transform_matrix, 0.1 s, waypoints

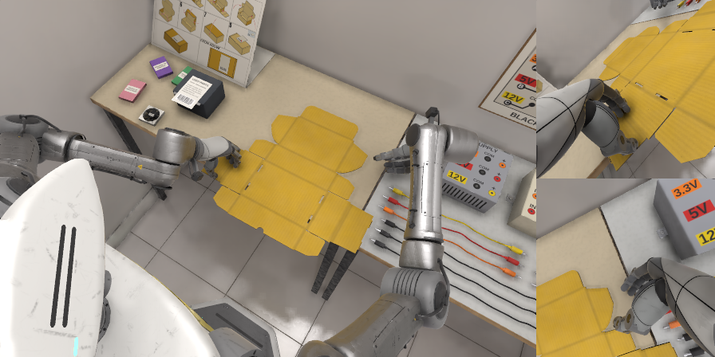R 743 -170 876, -23 77 -59, 54 -40 -74, 49, tips 13 18 134, 25 83 135, 6 84 135, -11 84 131. L 502 211 819, 0 -3 -100, -96 29 -1, 49, tips 13 -18 134, 25 -84 135, 6 -83 135, -11 -84 131. Base. Camera 122 -209 1751, 40 28 -88, 55 -84 -2
right matrix: 0.805 0.545 -0.235 0.743 0.496 -0.401 0.770 -0.170 0.325 -0.736 -0.594 0.876; gripper: 0.049; thumb: 0.013 0.018 0.134; index: 0.025 0.083 0.135; middle: 0.006 0.084 0.135; ring: -0.011 0.084 0.131
left matrix: -0.292 -0.956 -0.004 0.502 -0.956 0.292 -0.032 0.211 0.031 -0.005 -0.999 0.819; gripper: 0.049; thumb: 0.013 -0.018 0.134; index: 0.025 -0.084 0.135; middle: 0.006 -0.083 0.135; ring: -0.011 -0.084 0.131
base: 0.000 0.000 0.000

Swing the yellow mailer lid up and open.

right matrix: 0.931 0.353 -0.096 0.776 0.238 -0.383 0.893 -0.148 0.279 -0.854 -0.440 0.876
left matrix: -0.294 -0.950 0.104 0.500 -0.956 0.292 -0.026 0.210 -0.006 -0.107 -0.994 0.817; middle: 0.006 -0.084 0.135
base: 0.000 -0.001 -0.001
